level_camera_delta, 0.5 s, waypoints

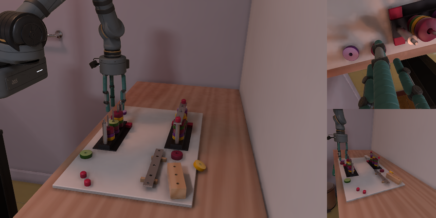R -182 429 1071, 0 100 -1, 34 -1 -94, 50. Base. Camera 504, 1 38 93, 100 -3 0

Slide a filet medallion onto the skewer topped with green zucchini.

R499510504501500500501 B500500500
